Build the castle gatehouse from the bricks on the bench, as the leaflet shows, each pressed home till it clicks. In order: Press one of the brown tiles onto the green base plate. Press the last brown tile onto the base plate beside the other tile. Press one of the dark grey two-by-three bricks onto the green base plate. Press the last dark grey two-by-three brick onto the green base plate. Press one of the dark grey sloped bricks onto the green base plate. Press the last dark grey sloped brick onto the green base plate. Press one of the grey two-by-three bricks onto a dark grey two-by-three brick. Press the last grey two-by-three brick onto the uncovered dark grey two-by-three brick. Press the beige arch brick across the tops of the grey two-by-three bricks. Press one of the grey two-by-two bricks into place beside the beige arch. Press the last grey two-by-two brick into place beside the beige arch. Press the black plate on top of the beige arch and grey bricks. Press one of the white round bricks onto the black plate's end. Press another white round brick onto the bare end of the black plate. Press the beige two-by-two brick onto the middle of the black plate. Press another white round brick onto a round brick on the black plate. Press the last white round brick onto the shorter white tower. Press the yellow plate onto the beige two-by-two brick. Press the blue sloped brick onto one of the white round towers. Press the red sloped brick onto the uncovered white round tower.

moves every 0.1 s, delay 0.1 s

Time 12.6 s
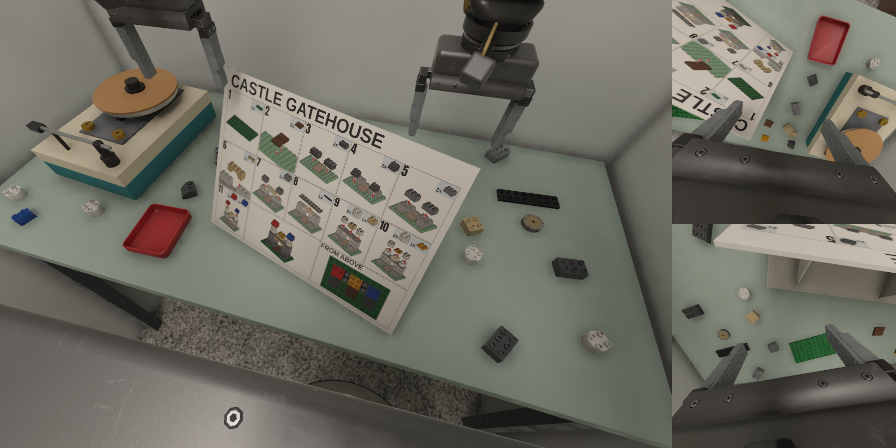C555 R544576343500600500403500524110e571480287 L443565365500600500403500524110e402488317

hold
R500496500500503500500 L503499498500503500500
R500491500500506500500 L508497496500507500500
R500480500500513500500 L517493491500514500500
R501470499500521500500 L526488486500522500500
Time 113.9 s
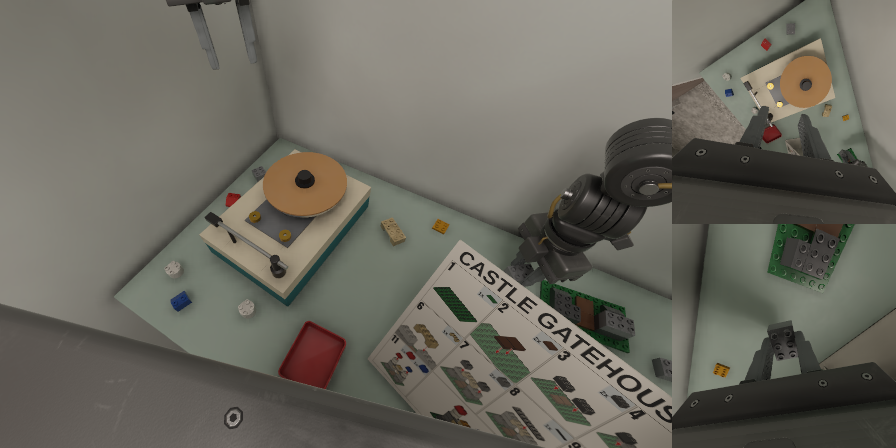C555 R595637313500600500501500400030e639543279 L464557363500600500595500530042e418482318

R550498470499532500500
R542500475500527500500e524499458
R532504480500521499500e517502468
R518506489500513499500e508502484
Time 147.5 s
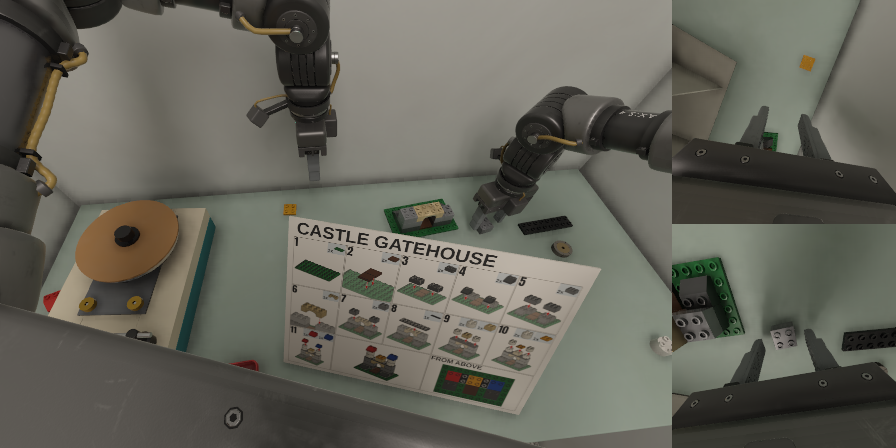C555 R590652355500600499595500530056e608552306 L489610361500600500491500600042e434520344

L500500500
R500502500
hold
hold
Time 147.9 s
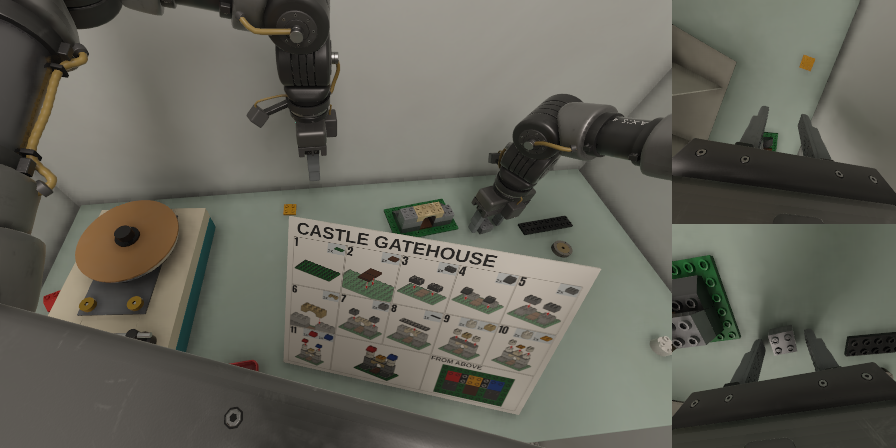C555 R590654355500600499595500530056e608553306 L489610361500600500491500600042e434520344

hold
R500499500501500500460
R500499499501500500460
R500500499500500500460
R500500499499500500460
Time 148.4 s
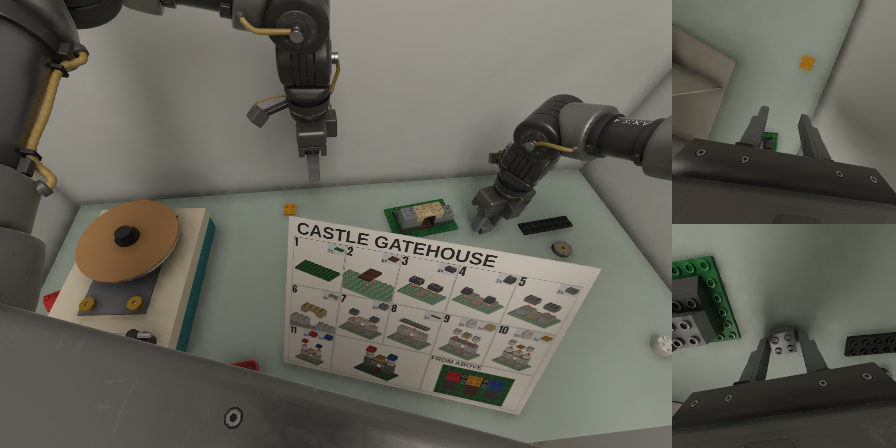C555 R590653355500600500595500530031e608553305 L489610361500600500491500600042e434520344

hold
hold
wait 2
R500495500
R500488500
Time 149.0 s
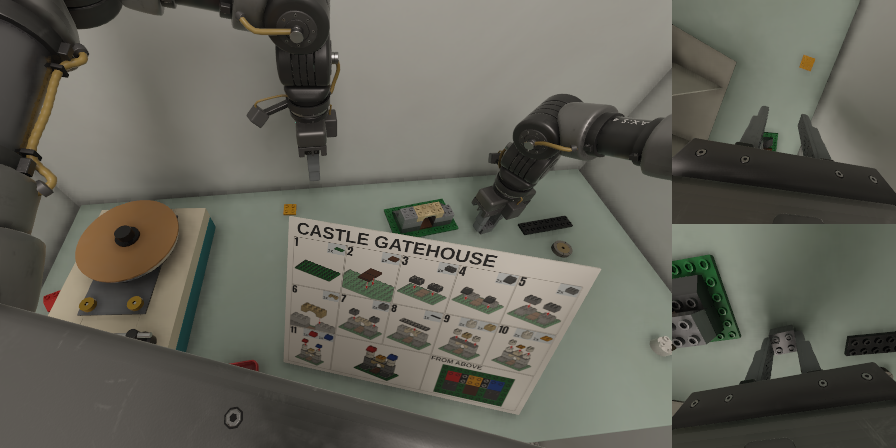C555 R590653355500600500595500530030e608553306 L489610361500600500491500600042e434520344

R500477501501502500500
R500470500500505500500
R500466500500512500500
R499467500500521501500
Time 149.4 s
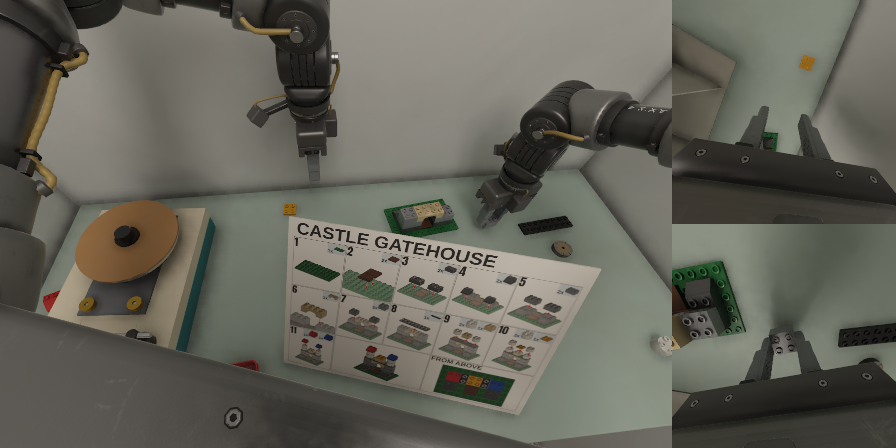C555 R590644355500600500597500525030e610546304 L489610361500600500491500600042e434520344

R498471500500530500500
R495476501499535500500
R488484502499537500500e494494503
R481490504500539500500e488493506
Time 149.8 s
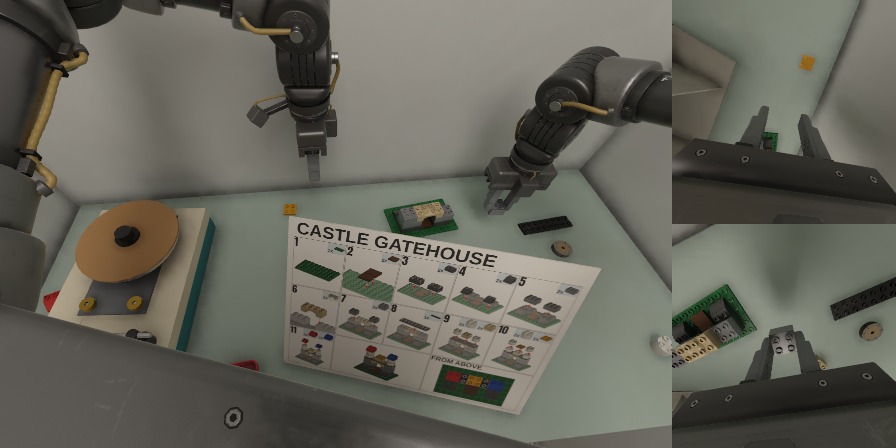C555 R588633356500600500599500485030e610542304 L489610361500600500491500600042e434520344

R476496504500539500500e484494508
R473498505500539500500e482497509
R472500505500539500500e482501509
R471500506500539500500e478500510
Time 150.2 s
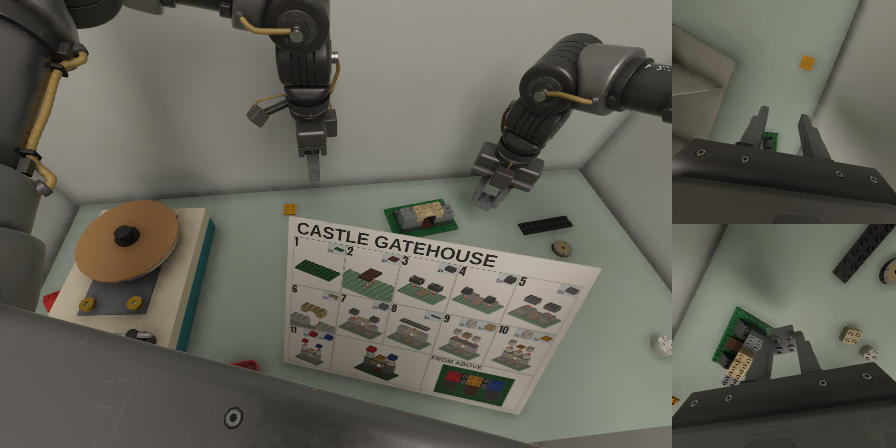C555 R579632358500600500578500438030e604541307 L489610361500600500491500600042e434520344

R473500505500538500500e479500509
R473500505500537500500e481502508
R477503504500531500500e483504507
R483506503500524500500e484503506
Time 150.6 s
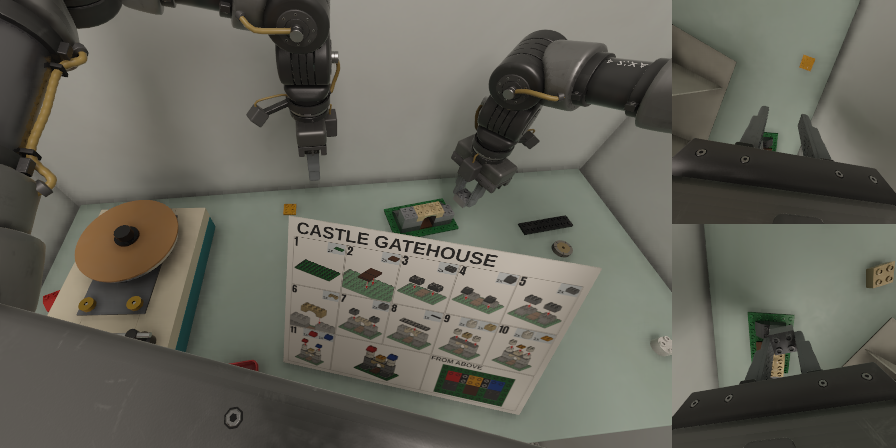C555 R568632360500600500538500408030e596541311 L489609361500600500491500600042e434520344

R491507502500514500500
R496507501500507500500
R499505500
hold
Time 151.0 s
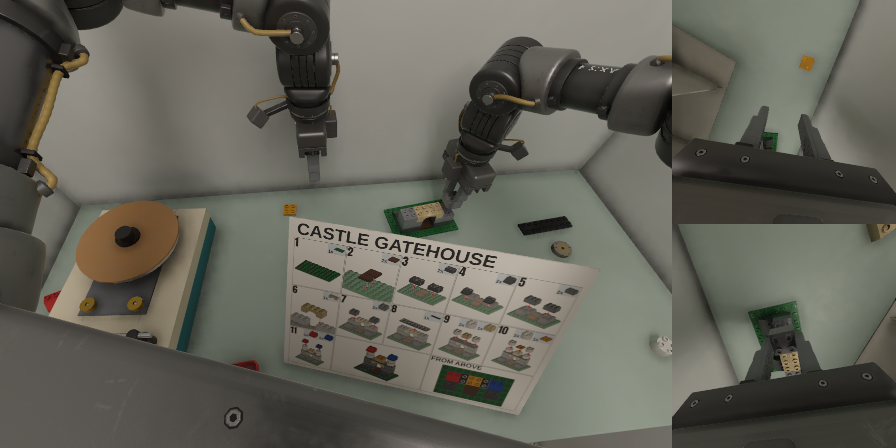C555 R565635361500600500521500402030e594543312 L489610361500600500491500600042e434521344

hold
hold
R500501500
R500503500
R500508500
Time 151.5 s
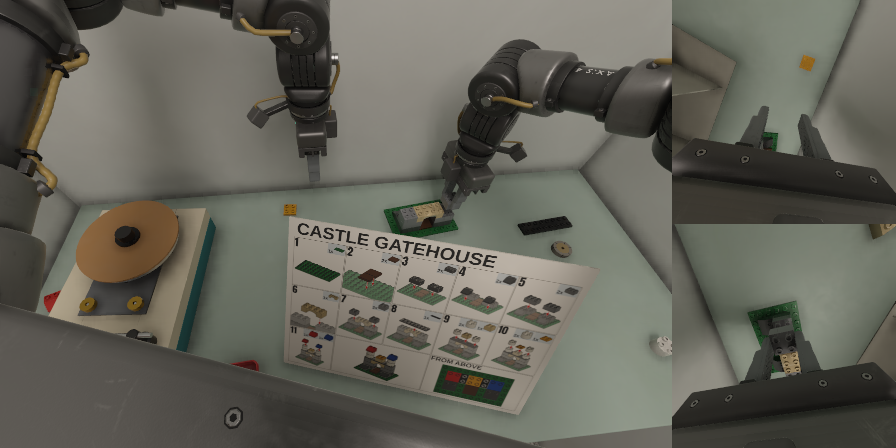C555 R565636361500600500521500402030e594544312 L489610361500600500491500600042e434521344

R500512500
R500513500
R499512500
R499508500
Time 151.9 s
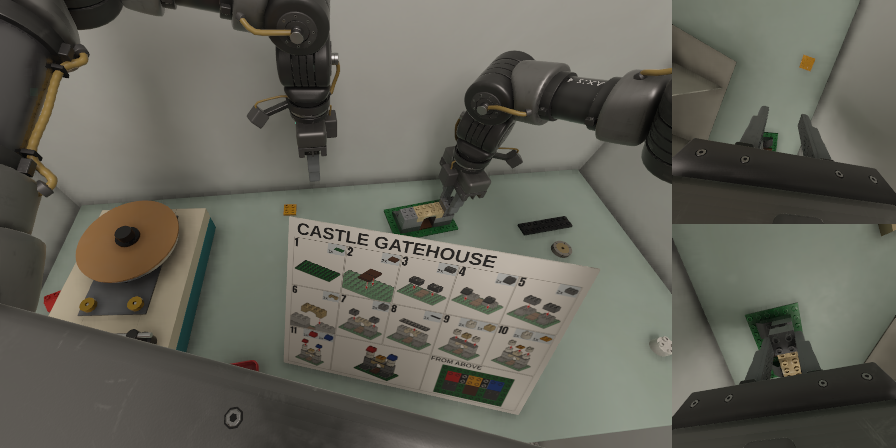C555 R565640361500600500521500402030e593547312 L489610361500600500491500600042e434521344

hold
R500501500
hold
R500501500
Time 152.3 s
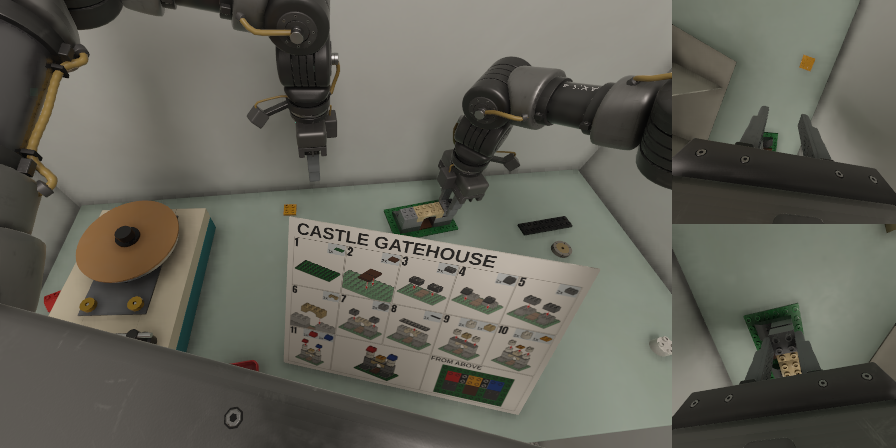C555 R565642361500600500521500402030e593548312 L489610361500600500491500600042e434521344

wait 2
R500498499
R500497499
R501497500500501500500
R501499500
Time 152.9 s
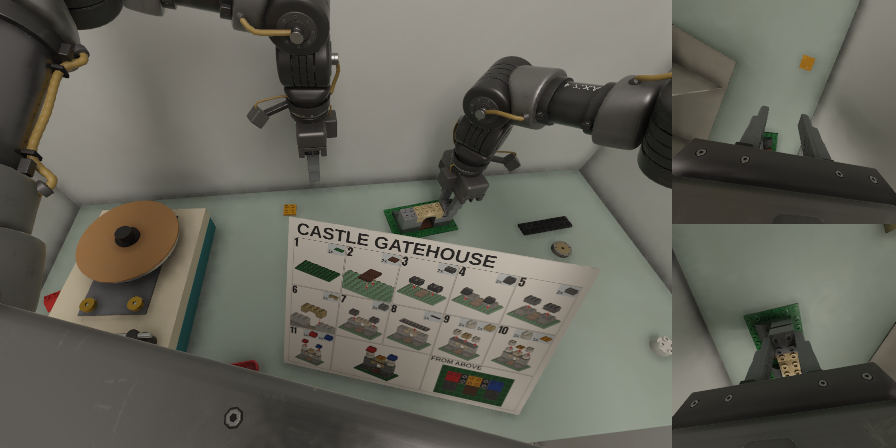C555 R565641361500600500521500402030e593547312 L489610361500600500491500600042e434521344

R500501500
R500502500
R500504500
R500506500
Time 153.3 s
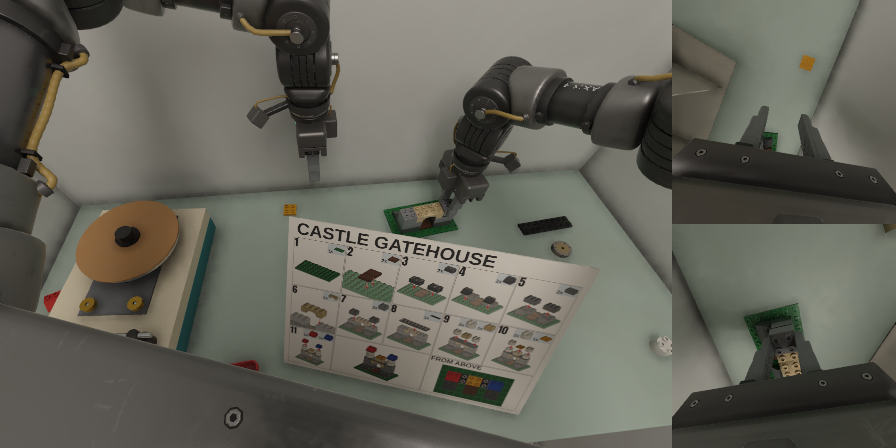C555 R565641361500600500520500402030e593548312 L489610361500600500491500600042e434521344

R500508499
R500510499
R500511499
hold
hold
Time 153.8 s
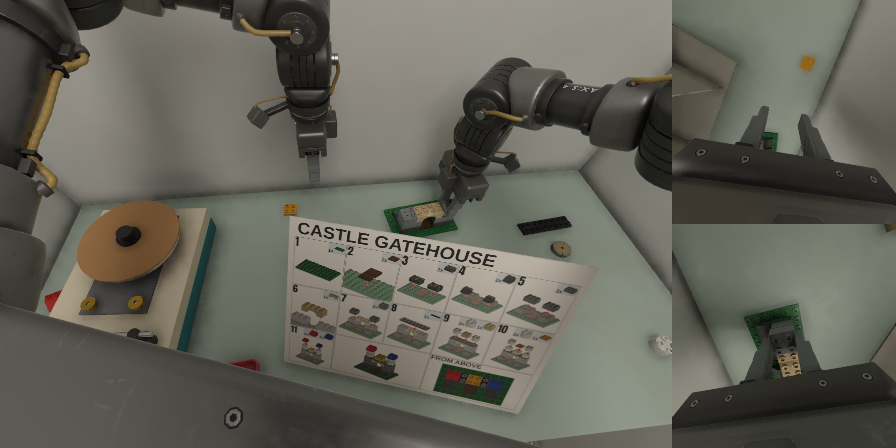C555 R565642361500600500520500402030e593548313 L489610362500600500491500600042e434521345

R500508499
R500505499
R500502499
R500499499
R500498500
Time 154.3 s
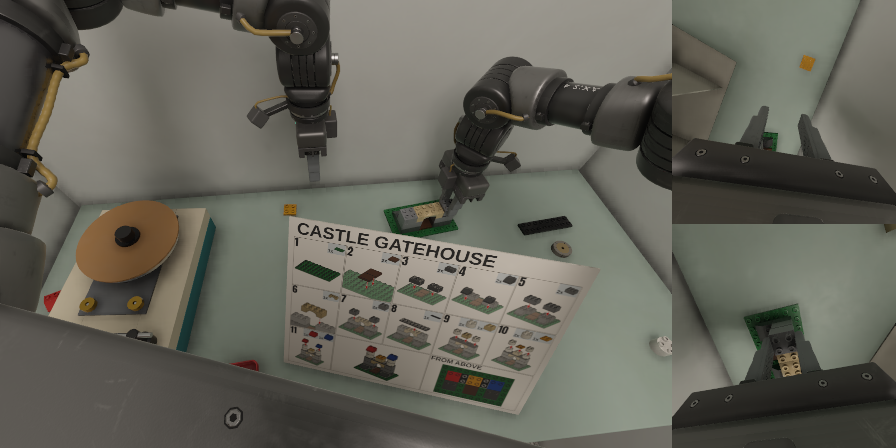C555 R565641361500600500520500402030e593548312 L489610361500600500491500600042e434521344

R500497500
hold
R499500499
hold
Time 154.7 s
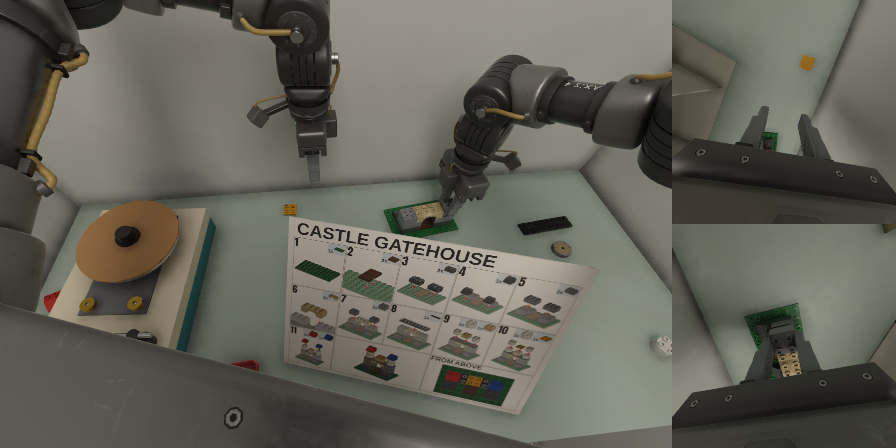C555 R565641361500600500520500402030e593548312 L489610361500600500491500600042e434521344

R500502499
R500502500
R500502500
hold
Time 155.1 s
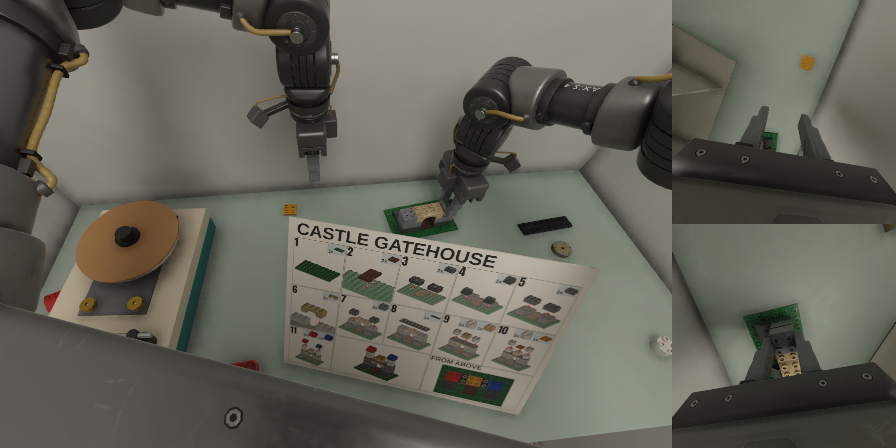C555 R565641361500600500520500402030e593548312 L489610361500600500491500600042e434521344

hold
R500503500
R500505500
R500507500
R500509500
R500510500
